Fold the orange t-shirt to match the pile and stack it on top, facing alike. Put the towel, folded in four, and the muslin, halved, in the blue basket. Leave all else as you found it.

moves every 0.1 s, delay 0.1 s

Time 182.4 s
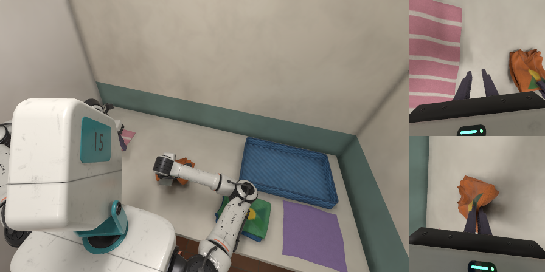C543 R480700393499584554500554416006e554661344 L414692420517598510599483502030e347624362

R509492482504490499500
R510494483503490499500
R512495484502490499500
R514495485501489500500
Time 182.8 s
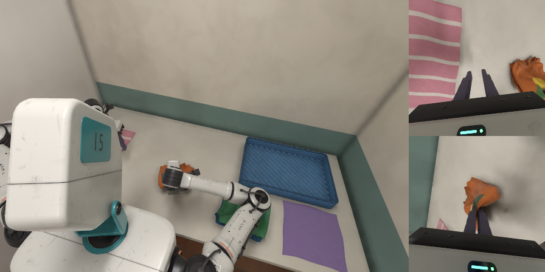C543 R485697385491581558513559420006e565661336 L414692420517598510599483502030e347624362

R517495486501487500500
R520496485500486500500e533496459
R521497484500486500500
R520496485500486501500
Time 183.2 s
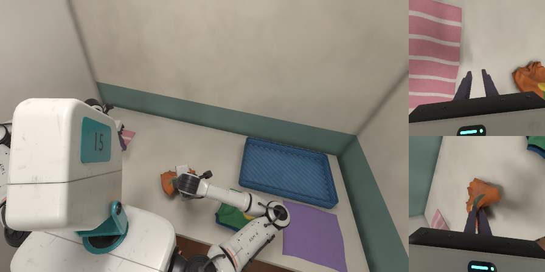C543 R493695379479580556528560425006e579660319 L414692420517598510599483502030e347624362

R518497486500486501500
R517498488501488501500
R513498491501490500500
R509498494500493500500
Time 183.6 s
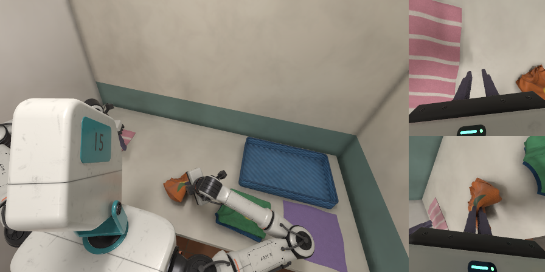C543 R501694373468579552541561433006e587659302 L414692420517598510599483502030e347624362

R505499497
hold
R500500500500500500500
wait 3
R507499498500497500500
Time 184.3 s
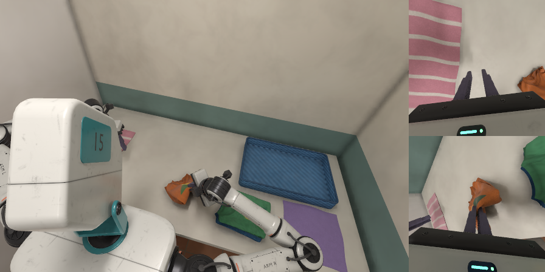C543 R503694372466579551545561435006e587659299 L414692420517598510599483502030e347624362

R514498496500494500500
R520497494500491501500
R523497492500488501500
R527495491501487501500
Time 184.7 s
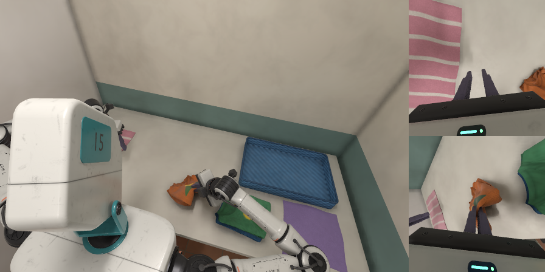C543 R509693370460579546551561440006e590657287 L414692420517598510599483502030e347624362

R529495491501487501500
R530495490501487501500
R530496490501487501500
R530497491501488500500
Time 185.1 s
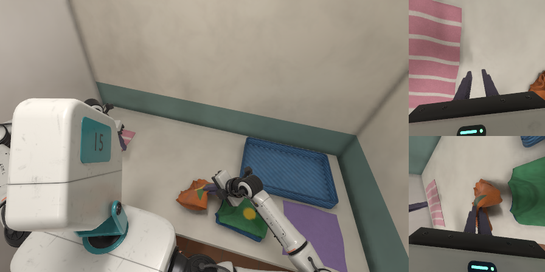C543 R522690367450577539560563451006e590653274 L414692420517598510599483502030e347624362

R528498492501490500500
R526500492501492501500
R526500492501493501500
R526501492500493500500
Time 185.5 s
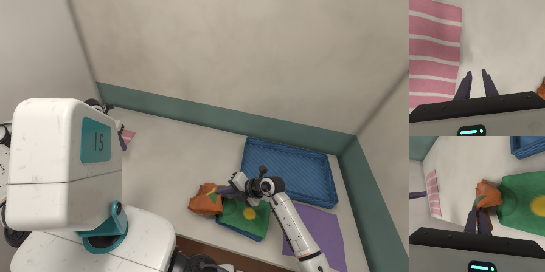C543 R535690363444576533566565462006e590652269 L414692420517598510599483502030e347624362

R525501492500494500500
R525501493500495501500
R525501493500495501500
R524502493500495500500
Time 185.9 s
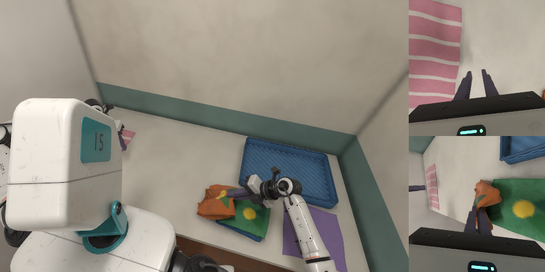C543 R546690360440575528568566468006e589651267 L414692420517598510599483502030e347624362

R523502494500496500500
R522502494501497501500
R521503494
R520506494500499501500
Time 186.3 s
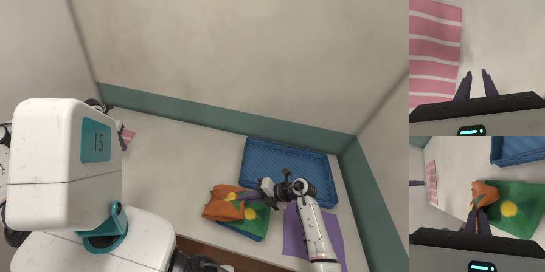C543 R556691358438574525569567472006e589651267 L414692420517598510599483502030e347624362

R520509494500499501500
R519514493500499501500
R518516493501499501500
R515515495
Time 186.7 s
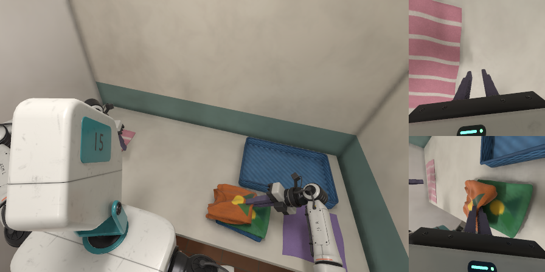C543 R565696355436573525568569474006e589651266 L414692420517598510599483502030e347624362

R511511496
R505506498500500500500
hold
hold
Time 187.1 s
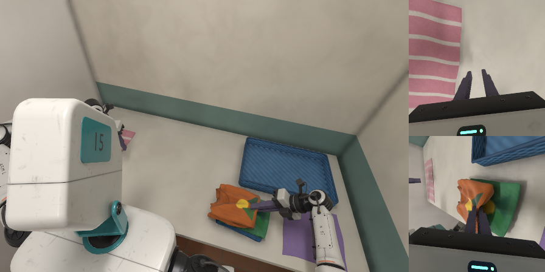C543 R569700354435572525567569474006e589651266 L414692420517598510599483502030e347624362

hold
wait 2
R504503499
R507506497
R510508496
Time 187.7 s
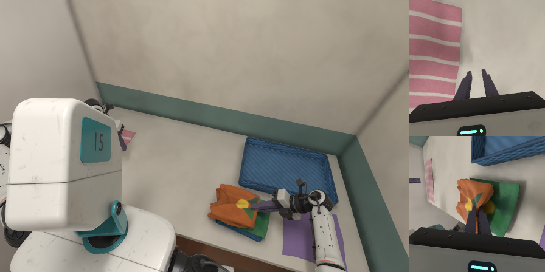C543 R570700354436572525568569474006e589651266 L414692420517598510599483502030e347624362

R512510495
R513512495499499499500
R513512495
R513511495500500499500
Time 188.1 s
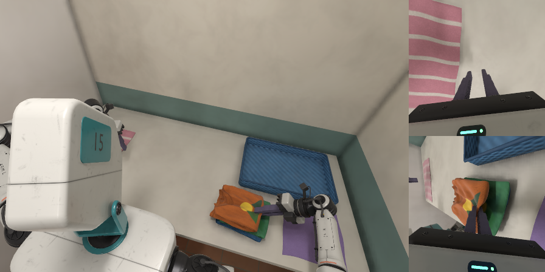C543 R575705352436573524568569474006e589652267 L414692420517598510599483502030e347624362

R512510495500500498500
R509507496
R506505498499500499500
R503503499
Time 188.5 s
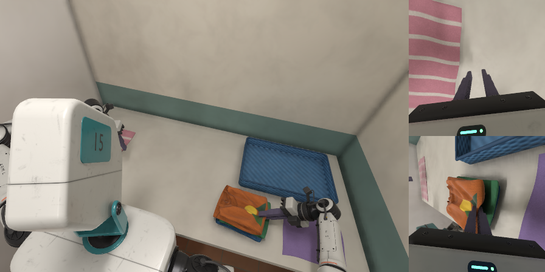C543 R580709350437574524569567474006e589653267 L414692420517598510599483502030e347624362

hold
hold
R501500499500500498506
R501499499499500498517
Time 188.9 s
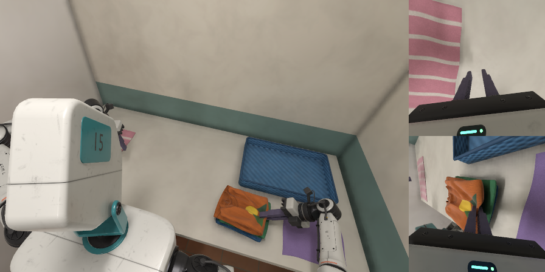C543 R580709350438575523570566474006e589652267 L414692420517598510599483502030e347624362

R502498500499500498500
R502497500499500497528
R502499499498501496500
R502500499498500496500
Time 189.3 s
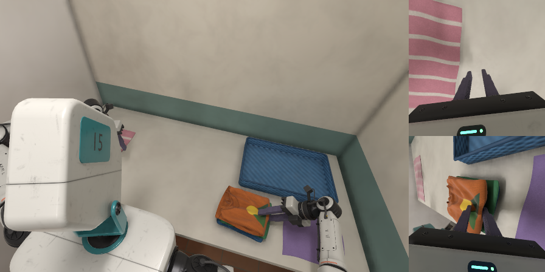C543 R581708350441578522573563473035e589652267 L414692420517598510599483502030e347624362

R505499498499500497500
R508499497499500498500
R513499495499500498500
R516499494499500498500
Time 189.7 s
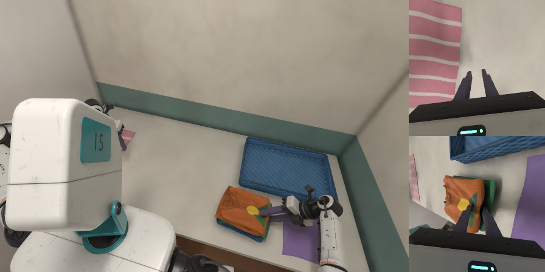C543 R585708349444580521575560472035e589652267 L414692420517598510599483502030e347624362

R516499493499500497500
R516499493499500497500
R514498495499500497500
R509497497499500497500
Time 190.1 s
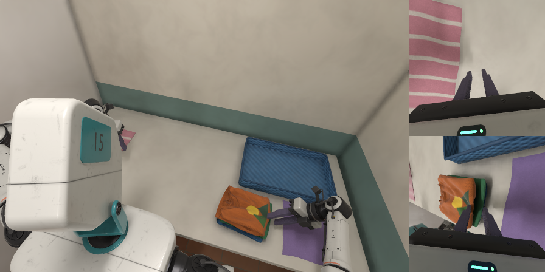C543 R591707346448583520577556471035e589652267 L414692420517598510599483502030e347624362

R505494498498500495500
R502489499497500494500
R502482499497500493500
R502478499497500492500
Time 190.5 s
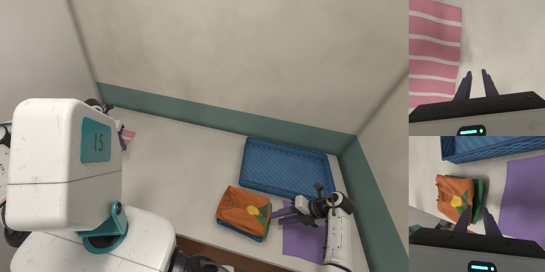C543 R593702345455588517582548469035e589651267 L414692420517598510599483502030e347624362

R501475499496500491500
R501475499496500492500
R501480500497500494500
R501486500498500496500
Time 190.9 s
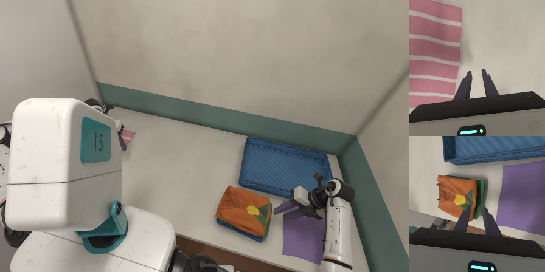C543 R594692345466593513587536467035e590651270 L414692420517598510599483502030e347624362

R500492500
hold
hold
hold
hold
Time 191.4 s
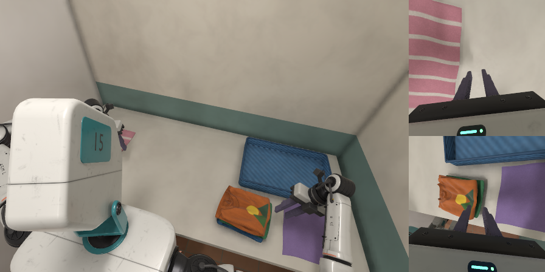C543 R594690345468594512588535466035e590651271 L414692420517598510599483502030e347624362

R499501500498502499500
R497502501497505498500
R496502502496508498500
R496503501496510498500
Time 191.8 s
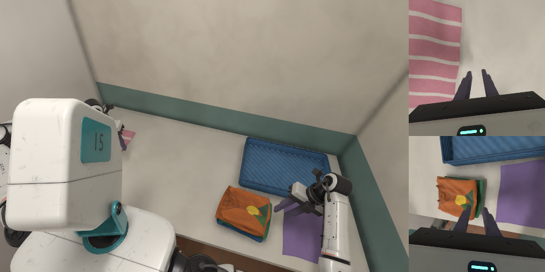C543 R593690345471595511586531459035e590652271 L414692420517598510599483502030e347624362

R495503502495511498500
R495504502495512498500
R494504503495514498500
R493504502494515497500
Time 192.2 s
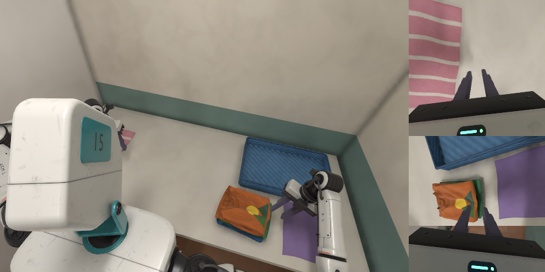C543 R590692346476597509577525441035e590652271 L414692420517598510599483502030e347624362

R493504503494515497500
R493504503495515497503e501499503
R494504502495516497500e501498503
R494504502495516497500e501500504
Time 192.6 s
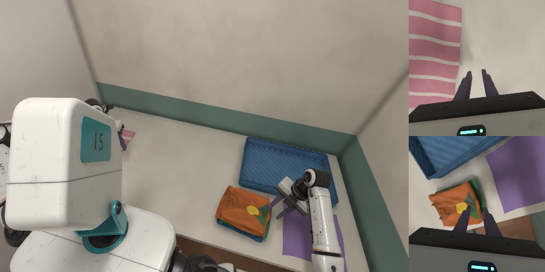C543 R587694347482598505562515423035e590652273 L414692420517598510599483502030e347624362

R494504503496516497500e501501504
R495504503496515497500e501501504
R495503502497515497500
R495503501497514497500
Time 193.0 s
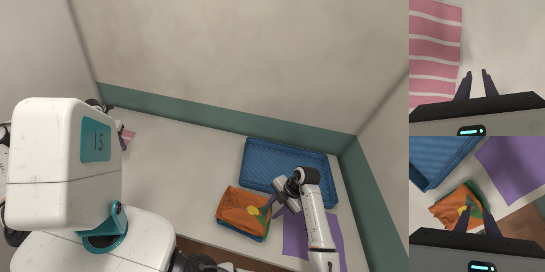C543 R585695348488599503542508410038e590652275 L414692420517598510599483502030e347624362

R496504501497514498500
R497504502498514498500
R497503501498514498500
R496503501498514498500
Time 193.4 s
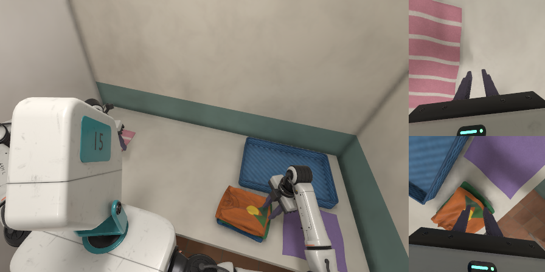C543 R583697349492600502522503402038e590653276 L414692420517598510599483502030e347624362

R497503501499515498500
R497503501499516498500
R497503501499516498500
R497503502499515498500
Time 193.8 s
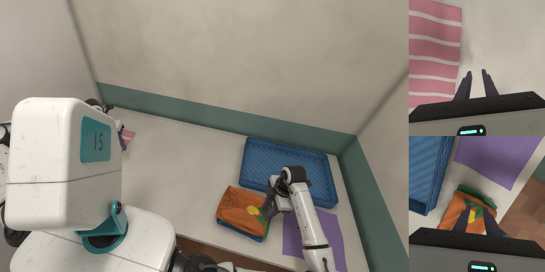C543 R582698349496600501498501400038e590653277 L414692420517598510599483502030e347624362

R497503501499514499500
R497503501499513499500
R498503501499512499500
R498504501499511499500
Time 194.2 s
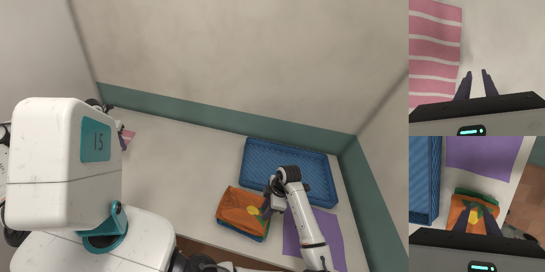C543 R581700350498600501478500403038e590654278 L414692420517598510599483502030e347624362

R499504501499510499500
R499504500500508499500
R499504500500505499500
R499505500500503499500
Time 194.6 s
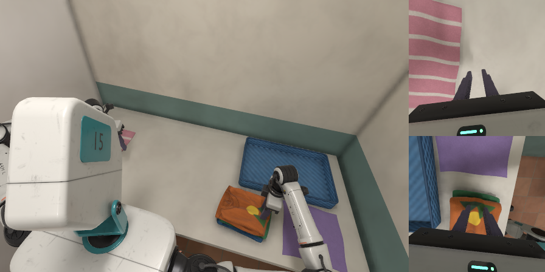C543 R580701350500600500466500406038e590654278 L414692420517598510599483502030e347624362

R500507500
R502508499
R503510499
R503512499
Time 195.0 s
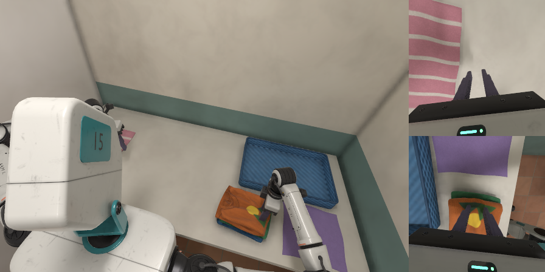C543 R581704350500600500465500406038e590654277 L414692420517598510599483502030e347624362

R503512499
R504510499
R503509499
R503507498
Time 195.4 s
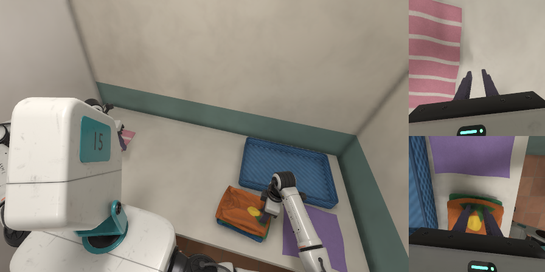C543 R582709349500600500465500406038e590654275 L414692420517598510599483502030e347624362

R502505499
R502504499
R502504499
hold
R501500499
R499495500
